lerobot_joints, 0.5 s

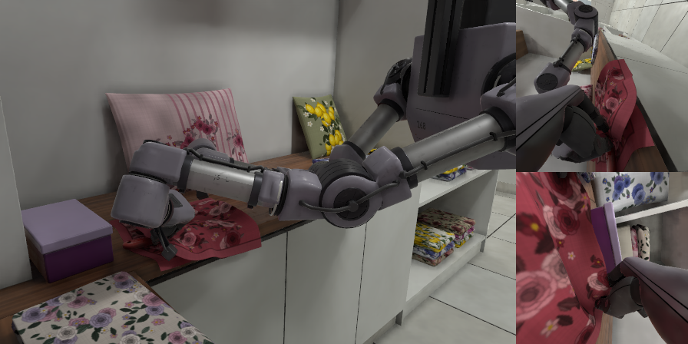R joints 40 -16 66 -16 -46 -43, 756 -149 33, 52 -41 -75, 75 64 18, 0, tips 14 43 124, 21 56 125, 5 45 63, -12 43 56, -28 40 51. L joints 57 -7 47 58 -99 -126, 657 4 38, 37 -55 -74, 69 70 -18, 3, tips 14 -25 124, 20 -40 121, 5 -45 63, -12 -43 55, -28 -40 51. Torso joints 298. Base. Camera 548 729 376, -11 -96 -27, -99 11 1
{"right_j1.pos": 39.8, "right_j2.pos": -16.2, "right_j3.pos": 66.3, "right_j4.pos": -16.5, "right_j5.pos": -46.2, "right_j6.pos": -43.5, "right_grip.pos": 0, "right_thumb_x.pos": 13.9, "right_thumb_y.pos": 43.1, "right_thumb_z.pos": 124.0, "right_index_x.pos": 21.2, "right_index_y.pos": 56.3, "right_index_z.pos": 125.5, "right_middle_x.pos": 5.0, "right_middle_y.pos": 45.4, "right_middle_z.pos": 63.0, "right_ring_x.pos": -11.8, "right_ring_y.pos": 43.2, "right_ring_z.pos": 55.9, "right_little_x.pos": -27.8, "right_little_y.pos": 40.2, "right_little_z.pos": 51.2, "left_j1.pos": 57.3, "left_j2.pos": -7.2, "left_j3.pos": 46.6, "left_j4.pos": 58.0, "left_j5.pos": -99.1, "left_j6.pos": -126.4, "left_grip.pos": 3, "left_thumb_x.pos": 13.7, "left_thumb_y.pos": -24.6, "left_thumb_z.pos": 123.6, "left_index_x.pos": 19.8, "left_index_y.pos": -39.5, "left_index_z.pos": 121.4, "left_middle_x.pos": 5.0, "left_middle_y.pos": -44.7, "left_middle_z.pos": 62.9, "left_ring_x.pos": -11.8, "left_ring_y.pos": -42.9, "left_ring_z.pos": 55.4, "left_little_x.pos": -27.8, "left_little_y.pos": -40.4, "left_little_z.pos": 50.7, "t1.pos": 298.2, "forward.pos": 0.0, "left.pos": 0.0, "turn_left.pos": 0.0}

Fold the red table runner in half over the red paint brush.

{"right_j1.pos": 42.5, "right_j2.pos": -15.2, "right_j3.pos": 67.3, "right_j4.pos": -14.6, "right_j5.pos": -49.8, "right_j6.pos": -44.4, "right_grip.pos": 0, "right_thumb_x.pos": 15.9, "right_thumb_y.pos": 53.3, "right_thumb_z.pos": 120.1, "right_index_x.pos": 20.3, "right_index_y.pos": 45.6, "right_index_z.pos": 121.5, "right_middle_x.pos": 5.0, "right_middle_y.pos": 45.4, "right_middle_z.pos": 63.0, "right_ring_x.pos": -11.7, "right_ring_y.pos": 43.3, "right_ring_z.pos": 55.8, "right_little_x.pos": -27.5, "right_little_y.pos": 40.3, "right_little_z.pos": 51.2, "left_j1.pos": 49.8, "left_j2.pos": -7.9, "left_j3.pos": 66.0, "left_j4.pos": 59.0, "left_j5.pos": -105.6, "left_j6.pos": -116.3, "left_grip.pos": 0, "left_thumb_x.pos": 15.7, "left_thumb_y.pos": -30.4, "left_thumb_z.pos": 122.7, "left_index_x.pos": 19.7, "left_index_y.pos": -37.6, "left_index_z.pos": 120.7, "left_middle_x.pos": 5.0, "left_middle_y.pos": -44.2, "left_middle_z.pos": 63.2, "left_ring_x.pos": -11.6, "left_ring_y.pos": -42.7, "left_ring_z.pos": 55.5, "left_little_x.pos": -27.4, "left_little_y.pos": -39.7, "left_little_z.pos": 51.2, "t1.pos": 298.2, "forward.pos": -0.1, "left.pos": 0.0, "turn_left.pos": 0.0}
